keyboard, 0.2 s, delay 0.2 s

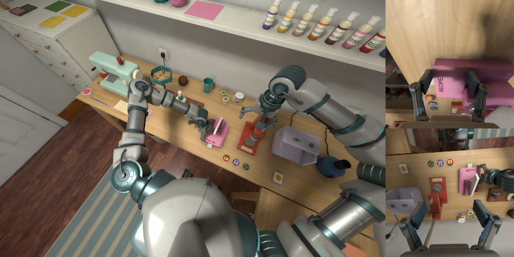R 252 477 265, 0 100 0, -89 0 45, 96. L 85 808 345, 19 98 -9, 44 0 90, 75. Camera 1608, -1 90 44, 100 1 0

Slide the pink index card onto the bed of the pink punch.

L> x4
